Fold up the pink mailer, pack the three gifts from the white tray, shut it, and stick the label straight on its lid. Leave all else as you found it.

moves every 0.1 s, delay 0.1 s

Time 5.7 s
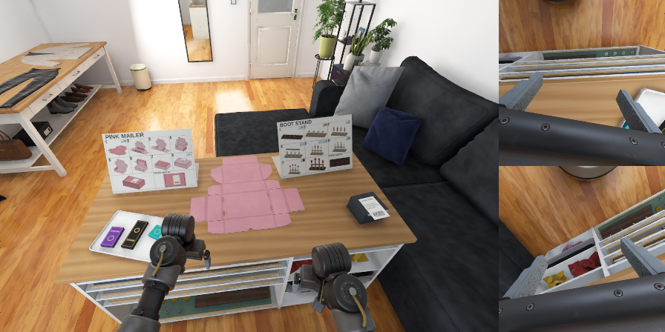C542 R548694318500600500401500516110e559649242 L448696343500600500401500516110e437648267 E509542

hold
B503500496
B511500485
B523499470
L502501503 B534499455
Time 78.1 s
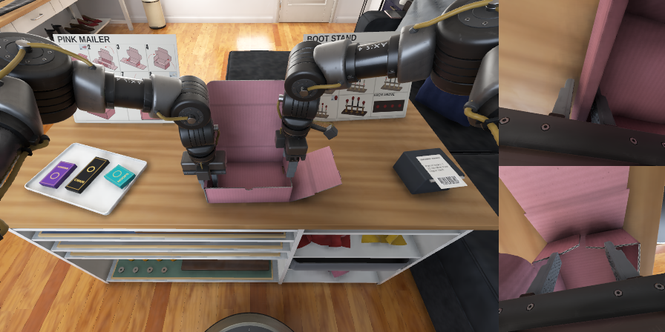C550 R526629358501600501503501400065e573533328 L469641350500600500600500502024e418545330 E500550

L500452501
L499457501499500500488e497467494
L501473502e501478496
L503491502500500500476
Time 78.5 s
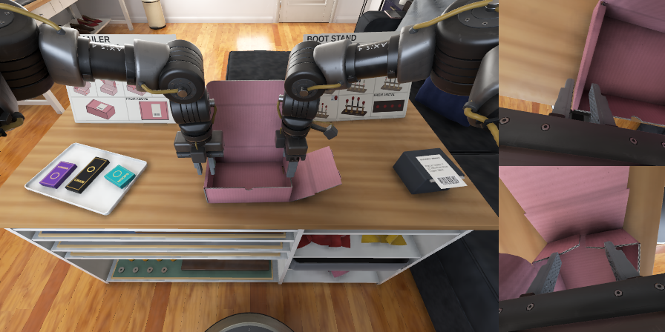C550 R526629358501600501503501400065e573533329 L469624350501600500600499502015e417533328 E500550

L504501502
L504503502
L503508502
L502513502
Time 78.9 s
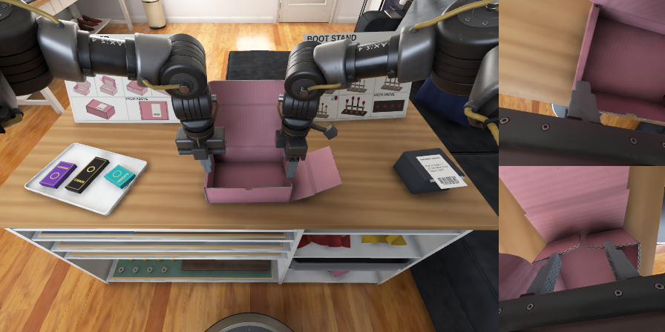C550 R526629358501600501503501400065e573533328 L470624350501600500600499502000e417533328 E500550

L501514502
L501514501
L500514501
L500518501
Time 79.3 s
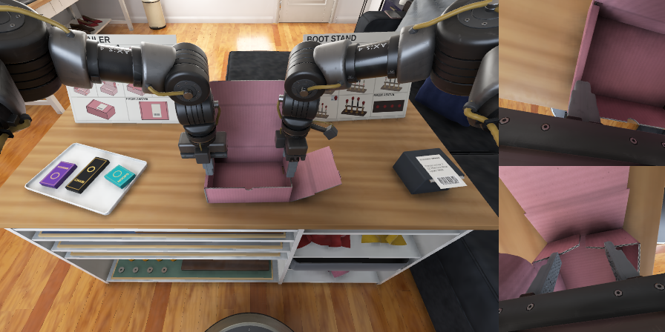C550 R526629358500600501503501400065e573533329 L471628351501600501600499502000e418536329 E500550

L499518501
hold
hold
R503492498500499501497 L499512501
R506479493501496502481 L499507501
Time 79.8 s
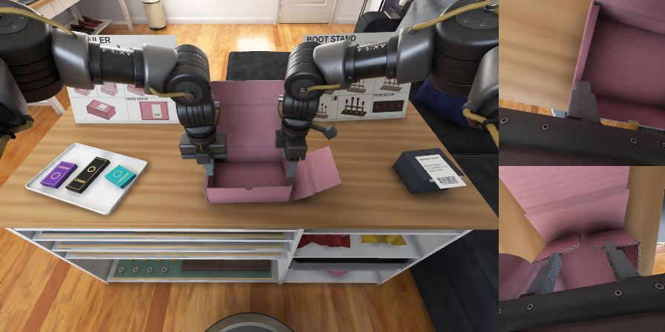C550 R526629359500600501503501400065e573533329 L471628351500600501600500502000e419536329 E500550

R511477485505489506500
R516485475508482510479 L500507501
R520491469510478512500
R521495469510477513489e567501475
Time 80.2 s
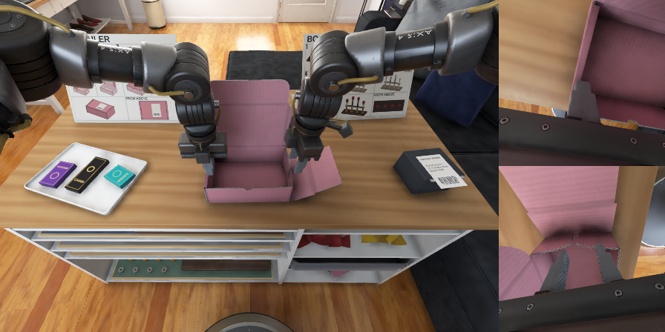C550 R530621351492599508517509402033e588528324 L471628350500600500600500502000e419536329 E500550

R521504470512474515500e570515470
R522513472513471517492
R523519475514469517500
R523521478515468517495
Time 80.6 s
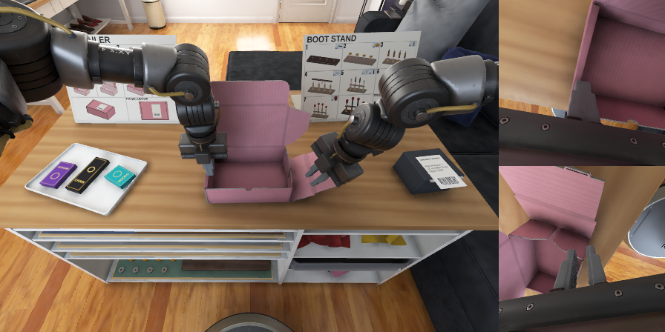C550 R540623337463591518550536421014e624539307 L471628350500600500600500502000e419536329 E500550

R520523484515468516500
R517524491515468515500
R514526498516466514500e519528476
R512527504517467513493e506521492
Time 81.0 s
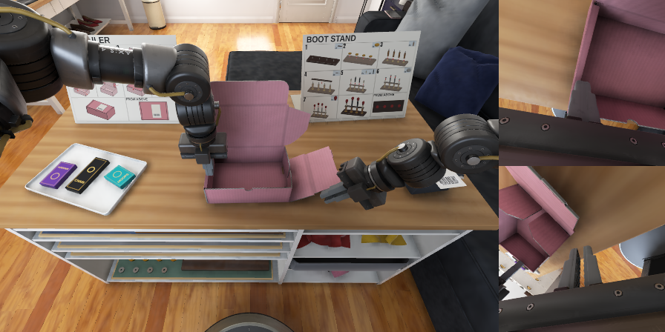C550 R547631331440579514566559454007e638552293 L470628350500600500600500502000e418536329 E500550

R510525515515471511500
R507521525512476510500
R503513539507485507500
R499505546503494505523
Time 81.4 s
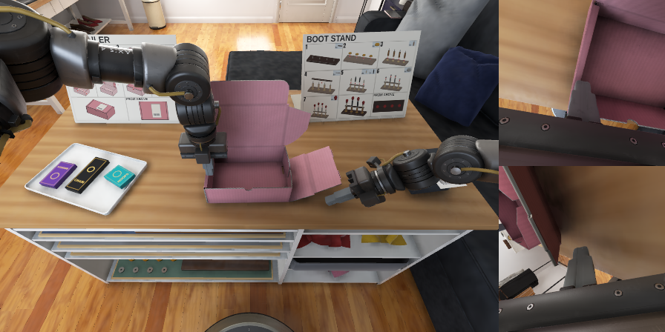C550 R552642337423564499564577500000e635560297 L470628350500600500600500502000e418536329 E500550

R493492537501499504500
R488483520500501504540
R484478511500501503538
R479477507500500503534
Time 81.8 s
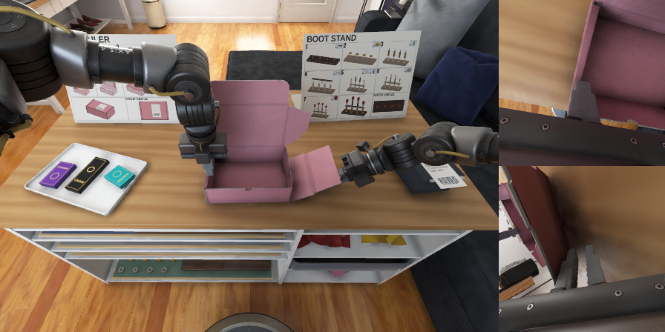C550 R550639349420560498560580502020e631561301 L471628350500600500600500502000e419536329 E500550

R475480505
R473484502499501500511
R471487500
R470489500500500498500e487490512
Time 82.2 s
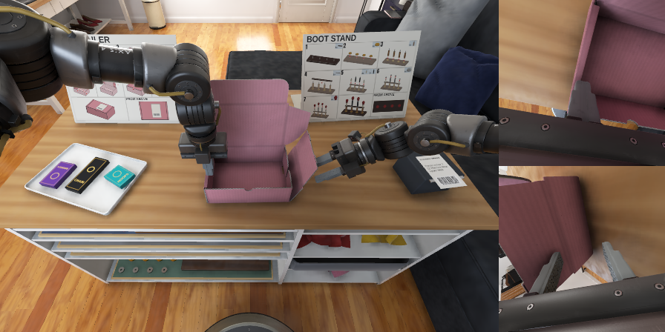C550 R540630351419558498558581502060e629559304 L471628350500600500600500502000e419536329 E500550

R470492501500500497500e484489515
R471494501500500496500e484493515
R482497501e490497510
R492499501e496500503
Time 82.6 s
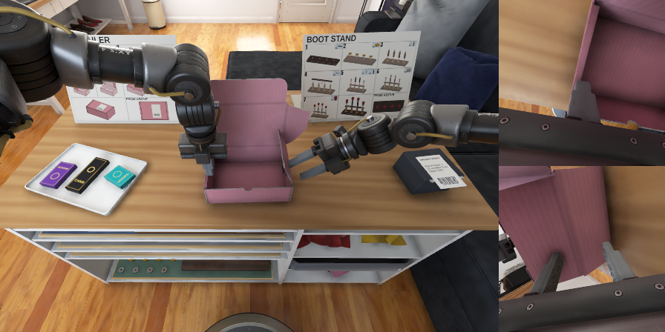C550 R528626351421561498561579502059e623555309 L470628350500600500600500502000e419535329 E500550

hold
hold
hold
R493503500500499491500
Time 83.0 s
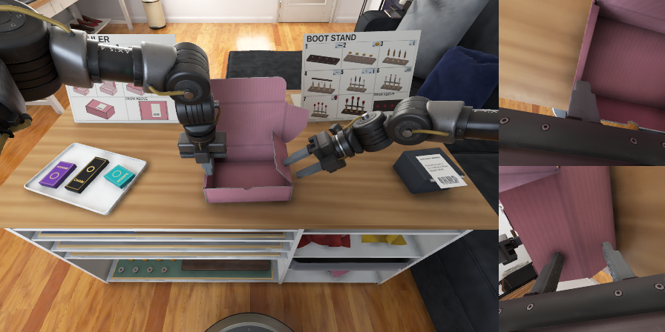C550 R526626351421562499562579501059e622555310 L470628350499600500600501502000e418535329 E500550

R488506500500499481500
R486508501501500477500
R489510501501500476500
R494511501500500476500
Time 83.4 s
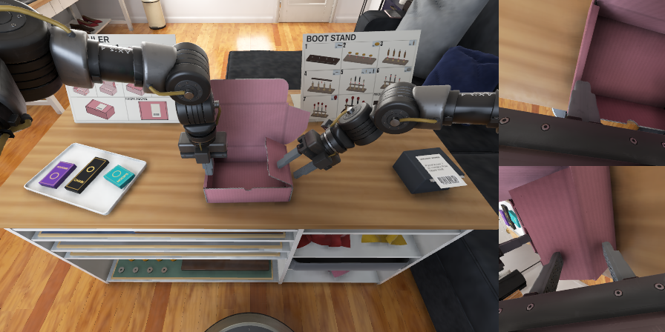C550 R523627351438579499579562502060e610545318 L471628350500600500600500502000e419535329 E500550

R498513501500500476496
R499518501501500476500
R500522501501500476489e447485517
R503523501500500478500e447489514
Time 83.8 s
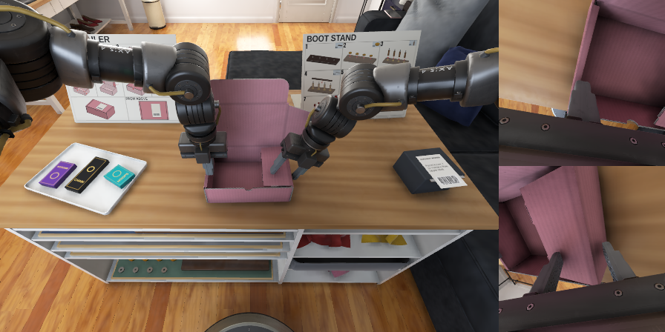C550 R521633351467594500594533503050e590538326 L471628350500600500600500502000e419535329 E500550

R505521501500500479492e450495511
R507520501500500480500
R507518501500500481489
R510514502500500482500
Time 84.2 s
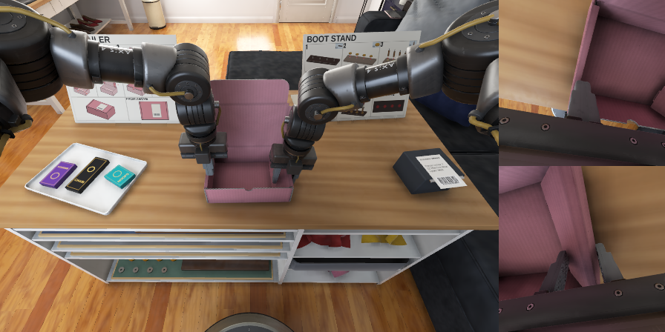C550 R523641351495600500600505503034e571537329 L471628350500600500600500502000e419536329 E500550

R511510502501500483470
R511507502501500488500
hold
R509507502500500496500
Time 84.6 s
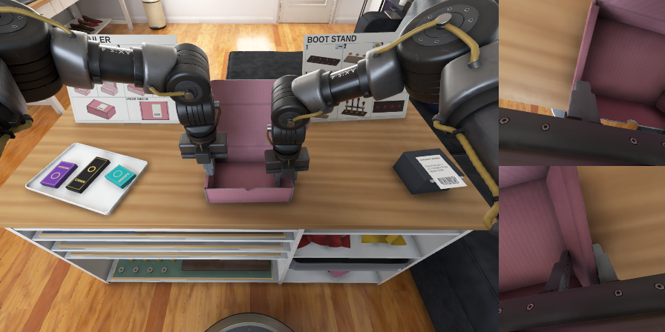C550 R525642351509600501600491503032e564537330 L471628351501600500600499502000e419536329 E500550

R508507502500500498500
R506507501500500499500
R503506501500500500500
R500505501500500501500
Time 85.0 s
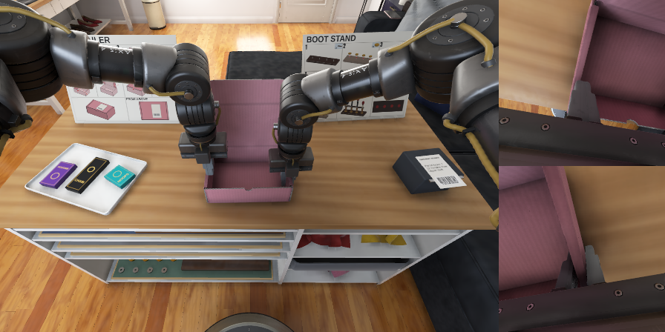C550 R526642352504600501600496502010e568537330 L470628351500600501600500502000e418536329 E500550

R500505501500500501500
R500505501500499501500 L499507500
hold
hold
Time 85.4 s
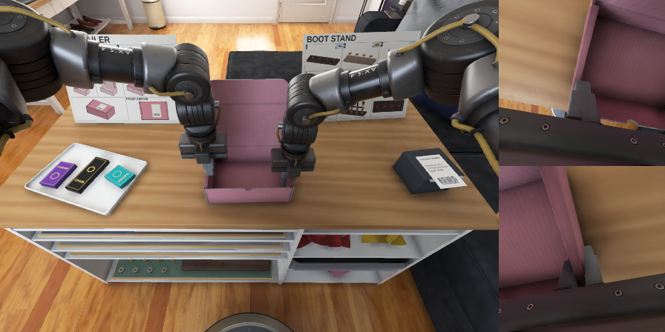C550 R526642351500600501600500502009e572538330 L471628351500600500600500502000e419536329 E500550

R500510501
R501516501
R501521501500500500500
R501525501
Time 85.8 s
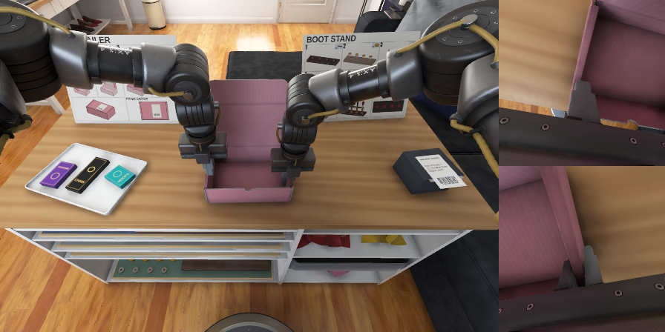C550 R526642352501600501600499502009e572538330 L471628351500600501600499502000e418536329 E500550

R501525500
hold
hold
hold
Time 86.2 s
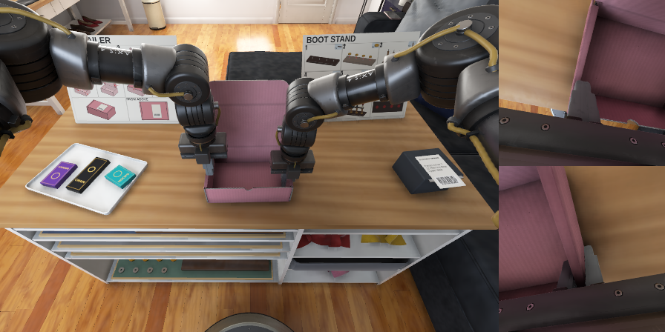C550 R526644352501600502600499502009e571539331 L471628351501600501600499502000e418536329 E500550

R501511500
R502505500498499500515
R502503500
hold
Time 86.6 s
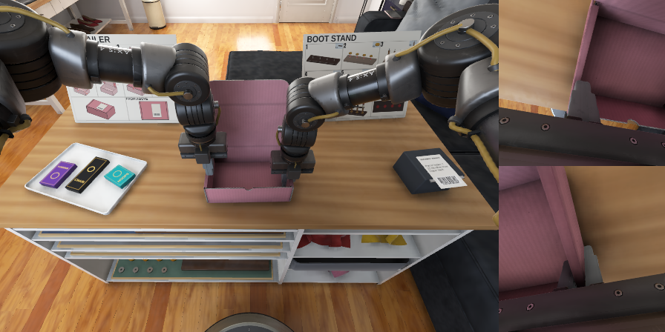C550 R526644351500600502600500502009e572539330 L471628350500600501600500502000e418536329 E500550

R500503500
R499498500
R499481500e501482497
R499462501
